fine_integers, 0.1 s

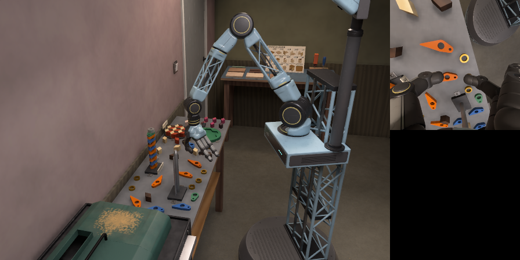R 557 -102 117, -5 4 -100, -72 70 6, 41, tips 0 -36 162, 30 120 161, 0 28 159, -30 120 161. Base. Camera 708 1483 1017, -8 -90 -43, -99 10 -2
55677,-10223,11727,12117,-28663,-903,4138,0,-3640,16193,3034,11979,16128,0,2828,15929,-3034,11979,16128,0,0,0

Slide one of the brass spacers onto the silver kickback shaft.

56982,-4819,10313,13222,-28147,-1065,3998,0,-3394,15783,3034,12371,15690,0,2780,15896,-3034,12372,15690,2,0,-3
